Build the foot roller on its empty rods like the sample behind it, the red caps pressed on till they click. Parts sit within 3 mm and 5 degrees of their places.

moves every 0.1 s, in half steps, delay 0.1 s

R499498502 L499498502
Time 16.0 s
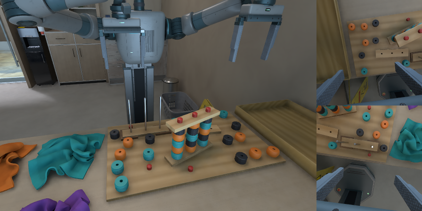C529 R467547416500600500403500475128e384496414 L584536406500600500403500475128e611481486

B504500497
B514501488
R498500499 B526501477
B536502469
L496504492 B541501466
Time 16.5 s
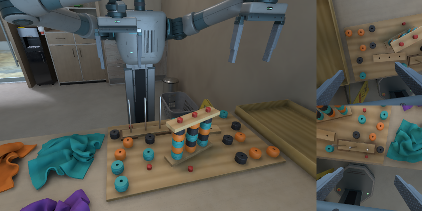C529 R462547407500600500402500481128e379496410 L578536391500600500402500481128e610482468

B540501467
B532501473
B520501482
hold
hold
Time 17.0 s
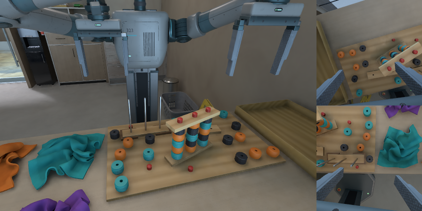C529 R454547393500600500401500489128e372496404 L568536367500600501401500489128e608481444

hold
hold
hold
hold
hold
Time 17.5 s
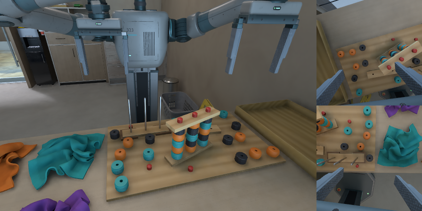C529 R455547394500600500401500489128e372496404 L568536368500600500401500489128e607481444

hold
hold
hold
hold
R485500503 L512518503500500500460
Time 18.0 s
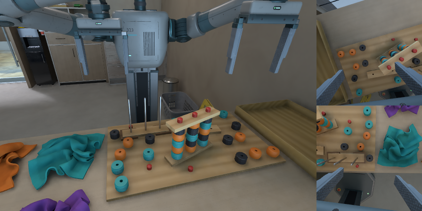C529 R455547394500600500401500489128e372496404 L569536369500600500401500489128e607481444

R467498509 L526540504498500500460
R435498515 L548574507494498499460
R404498523 L564600509488496499468
R383498526 L576618510482494498500
R372498527e389518568 L580626509478494497500e568568559
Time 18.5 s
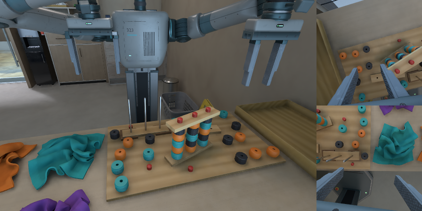C529 R442547397500600500401500489128e360498410 L578550369501600495401500487056e615489449

R370498529e389518577 L582628509474492496500e567568565
R370498529e394520582 L584630510472492496500e564568569
R370498529e397524587 L584630510470490495500
R370498529e402526592 L584630510470490495500
R370500527e408530595 L584630510470492495500
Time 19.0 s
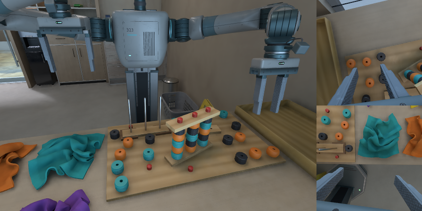C529 R419547401500600500401500489128e343501423 L593573370504598480402500482056e626500460

R372500527e418528596 L584628510470492495500
R394500522e436520581 L582628509475494494500
R422498518e455518559 L580622511479494495500
R454498512e476510533 L568606510484496496500
L554582507
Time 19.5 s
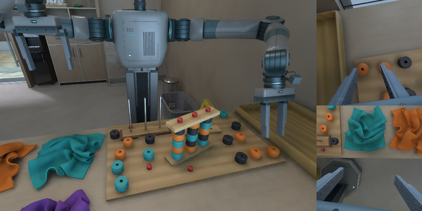C529 R398547406501600500401500489128e326506442 L610600372509592463403500477056e634515473

L534550506494498499500
L518524504
hold
L501500502
hold
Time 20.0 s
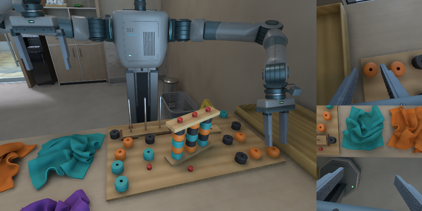C529 R397547406500600500401500489128e325507443 L614607372510591461403500476056e635518475

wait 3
L498496501
R499498504
hold
L500496502
hold
hold
L498512500
L497530497
L495546497
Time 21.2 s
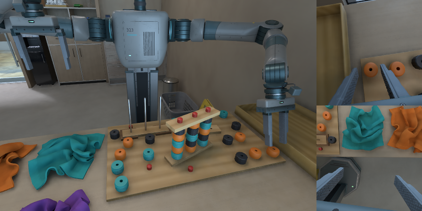C529 R397547406500600500401500489128e325506443 L614607372510591461403500476056e635518475

L497552497
L498542500
L500528502
hold
L500504502
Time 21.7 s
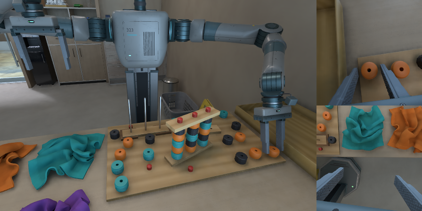C529 R397547406500600500401500489128e325506443 L614616372510591461403500476056e634521472

hold
L500500502500500500460
L500498502500500500460
L500498502500500500460
L500498502500500500490
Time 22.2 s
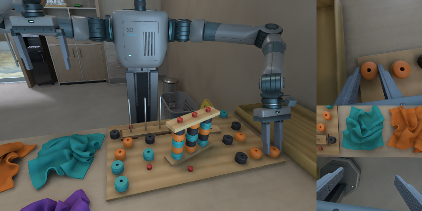C529 R397547406500600500401500489128e325506443 L614617372510591461403500476042e634521472

L498494501500500500490
L495476503500500500490
L488452505
L468424513
L445402522
L421392531e502458509
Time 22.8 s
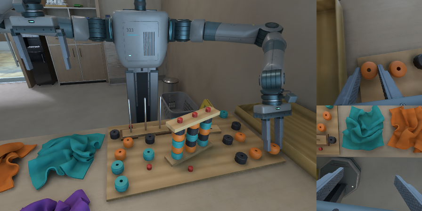C529 R397547406500600500401500489128e325506443 L611609372510591461403500476042e635519474

L407390536
R498498501 L398392540500500500500
L393396543
L391398544
L389400544
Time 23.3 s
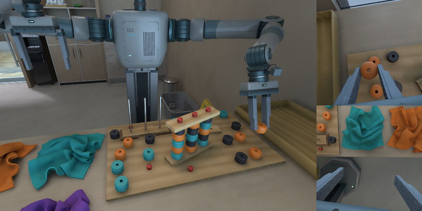C529 R397547406500600500401500489128e325507443 L595591378510591460403500476042e635512475

L387402543e478450462
L385406543e472442454
L379414543
L373424542
L366442538
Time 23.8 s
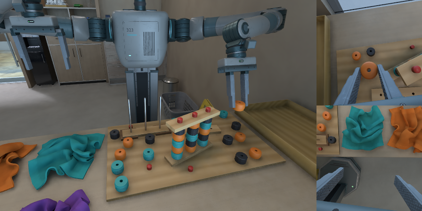C529 R397547406500600500401500489128e325507443 L573572386510591460403500476042e631503468

L360458535
L354476533e420448397
L351486533
L349494530
L349500530
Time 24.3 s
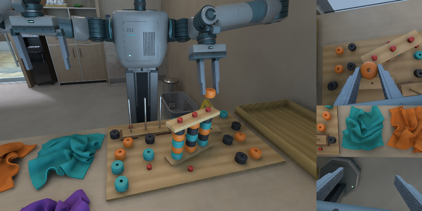C529 R397547406500600500401500489128e325506443 L543564393510591460403500476042e613491446

L351504531e371468392
L351506531e362472398
L351508531e354476404
L351510531e348484411
L353514531e346492420
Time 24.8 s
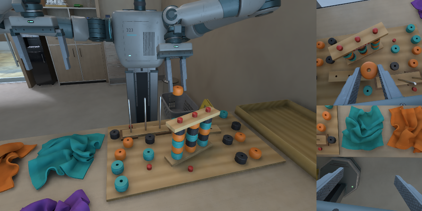C529 R396547406500600500401500489128e325506443 L514565398511591461403501475042e586485426

L359518530e350498432
L383520526
L411516520
L445510514
hold
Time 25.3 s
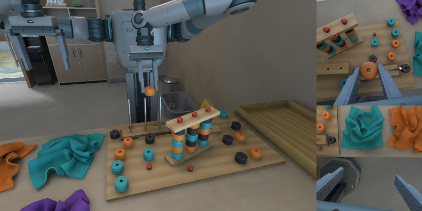C529 R396547406500600500401500489128e325507443 L489569403511591461403501476042e562484415

hold
hold
hold
hold
hold
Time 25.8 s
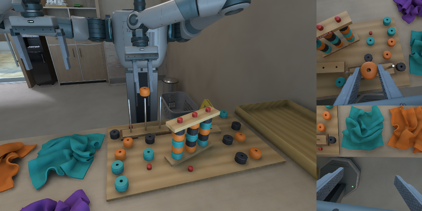C529 R396547406500600500401500489128e325507443 L487569404510591461403500476042e561485415

hold
L503500503
hold
hold
L503498503
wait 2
L502500499
L503504495
L501510494
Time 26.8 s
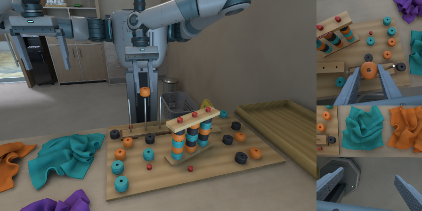C529 R396547406500600500401500489128e325507443 L487569403510591461403500476042e561485415

L501512496
L502514499
L502514500
L501514502
L501516502
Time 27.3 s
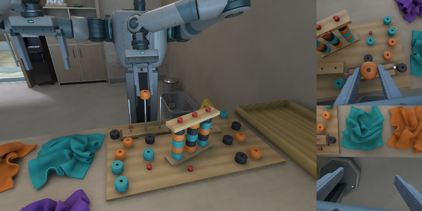C529 R396547406500600500401500489128e325507443 L487572402510591461403500476042e561487414

hold
hold
hold
hold
hold
L501522502
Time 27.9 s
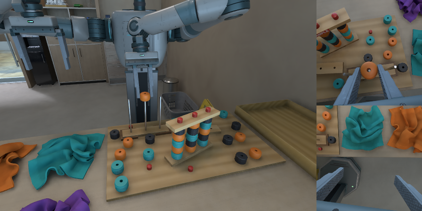C529 R396547406500600500401500489128e325507443 L487574402510591461403500476042e561489414

L501550502
L501586502
L504608501
L503626503e481592477
L501632502
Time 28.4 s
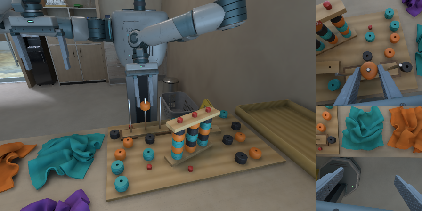C529 R396547406500600500401500489128e325507443 L488587402510591461403500476042e559497411

L501626504
L501614504
L503590505
L501564502
L501536502
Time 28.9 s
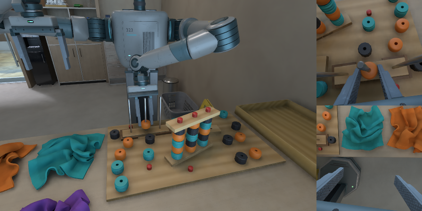C529 R396547406500600500401500489128e325506443 L488610402510591461403500476042e556514408

hold
hold
hold
hold
L501500502500500500514
hold
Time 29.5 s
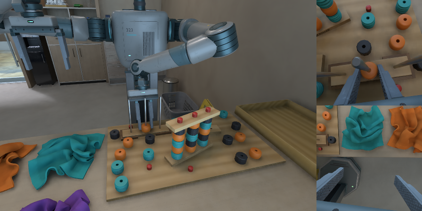C529 R396547406500600500401500489128e325506443 L487613402510591461403500476042e556518408

hold
L501498502
L502494500
L504478491
L507456479
L513430456
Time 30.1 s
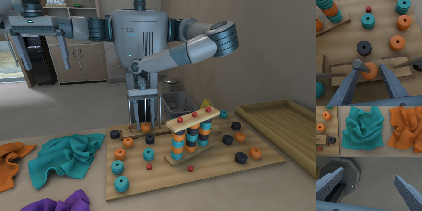C529 R396547406500600500401500489128e325506443 L488612402510591461403500476056e556518408

L514412433
L512412406
L504426386
L488454370e495470503
L473480360e473494494
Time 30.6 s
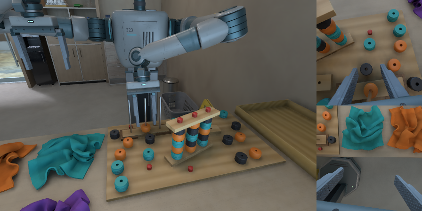C529 R397547406500600500401500489128e325506443 L489597383510592461403500476056e562505410

R501498502 L459504359e450516486
L455518360e436532483
L453528361
L455534362
L456536364
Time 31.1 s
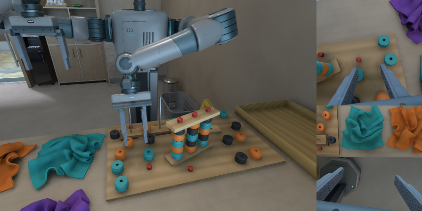C529 R396547406500600500401500489128e325507443 L480600355510592462403501476056e550510407

L457536371
L462530390
L470524417
L483516451
L491508475
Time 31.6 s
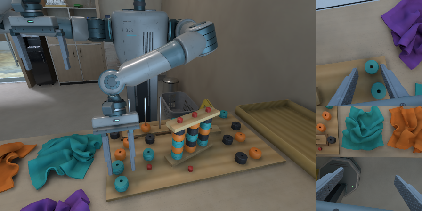C529 R396547406500600500401500489128e326506443 L474605336510592462403501476056e537518405

hold
hold
hold
hold
L503516505
L505534505
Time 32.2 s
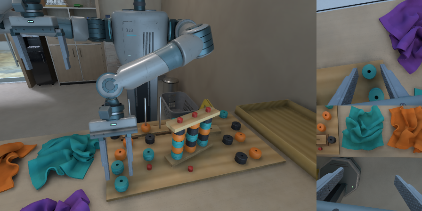C529 R396547406500600500401500489128e326506443 L473606333510591461403500476056e534519405

L505552505
L503556503
L501546502
L501530502
L501514502
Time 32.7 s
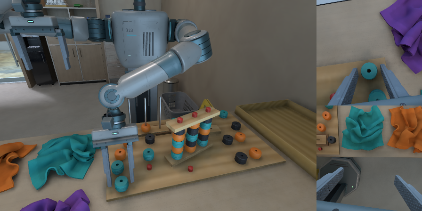C529 R396547406500600500401500489128e325506443 L473615334510591461403500476056e534525405

hold
hold
L501498502500500500460
L501498502500500500460
L501498502500500500460
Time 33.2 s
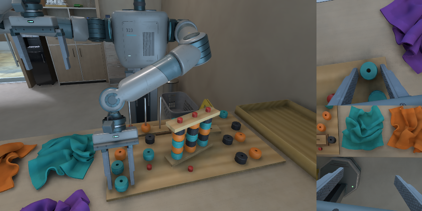C529 R396547406500600500401500489128e325506443 L473617334510591461403500476045e533526406

L501498502500500500490
L501494504500500500490
L501478504500500500490
L502456509
L502428525
L501406548
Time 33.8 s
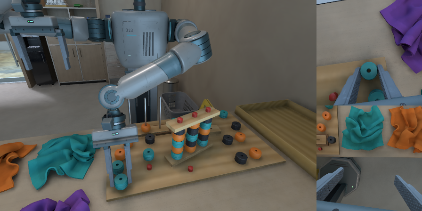C529 R396547406500600500401500489128e325506443 L473614334510591461403500476041e534525405

L499396572
L499394590500500500500
L499398600
L499400607
L501404609
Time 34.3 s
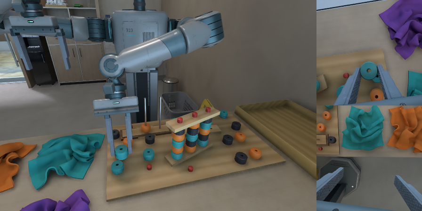C529 R396547406500600500401500489128e325507443 L473592351510591460403500476041e543507407

L500408613
L500410615
L499414619
L500420623e508430518
L499430627
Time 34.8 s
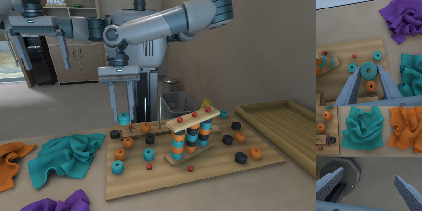C529 R396547406500600500401500489128e325506443 L472575372510591460403500476041e547493410

L500448631
L498470629
L499490611
L500502586
L501506556
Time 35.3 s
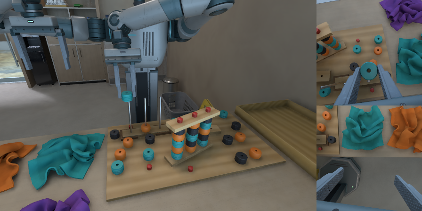C529 R396547406500600500401500489128e325506443 L471569395510591460403500476041e546485412

hold
hold
hold
hold
hold
L501502502
